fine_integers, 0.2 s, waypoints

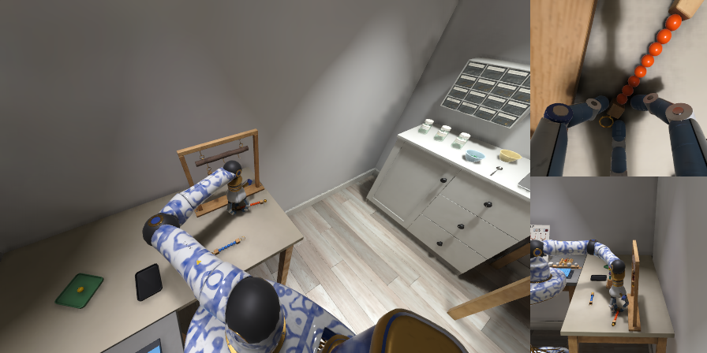R 396 -352 15, 1 0 -100, -78 63 0, 32, tips 0 -22 147, 22 13 146, -21 12 147. Base. Camera -17 80 768, 38 -63 -68, -86 -52 0
39605,-35237,1478,-13512,28291,9,3184,0,-2238,14676,2193,1297,14626,-2055,1219,14667,0,0,0

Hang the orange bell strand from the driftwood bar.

39593,-35224,1400,-13513,28299,10,2385,0,-1738,14677,1895,1099,14626,-1660,920,14668,13,9,-2
